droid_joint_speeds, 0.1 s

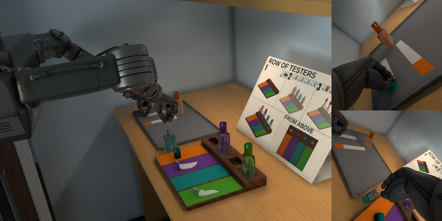R joints 93 3 -113 92 53 -51 76, 493 133 131, 0 0 -100, 84 54 0, 4, tips 13 31 104, 20 48 105, 5 47 105, -8 34 55, -18 33 50. L joints 78 82 -119 95 39 -22 64, 453 488 17, 0 1 -100, -98 -18 0, 0, tips 13 -29 106, 21 -41 105, 5 -41 106, -8 -34 56, -18 -33 50. Torso joints 751. Base. Camera 344 -901 604, 13 91 -39, 97 -19 -12

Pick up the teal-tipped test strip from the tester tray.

[0.00, 0.00, 0.00, 0.00, 0.00, 0.00, 0.00, 0.95, 0.000, 0.000, 0.000, 0.000, 0.000, 0.000, 0.000, 0.000, 0.000, 0.000, 0.000, 0.000, 0.000, 0.000, 0.000, 0.03, 0.02, 0.00, 0.02, 0.06, -0.02, -0.07, 1.00, 0.003, -0.051, -0.023, -0.006, 0.015, -0.008, -0.003, 0.017, -0.020, 0.000, 0.001, -0.010, 0.000, 0.000, 0.000, 0.000, 0.000, 0.000, 0.00]
